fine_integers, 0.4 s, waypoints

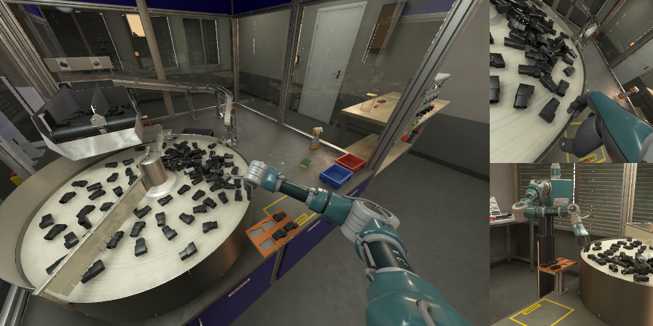R 631 -168 990, -1 2 -100, 98 -19 -1, 46, tips 15 16 125, 24 78 125, 6 77 125, -10 41 66, -21 39 60. Base. Camera 139 -26 1537, 78 -20 -60, -25 -97 0
63060,-16762,99015,-24078,-19884,-54,4620,1512,1619,12458,2416,7762,12547,622,7714,12524,-1010,4076,6558,-2137,3879,5969,0,0,0

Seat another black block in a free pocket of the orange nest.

74855,-8767,98426,-27028,-15916,8,4639,1527,1578,12457,2410,7688,12546,620,7720,12520,-1015,4075,6556,-2084,3889,5920,-9,3,-1
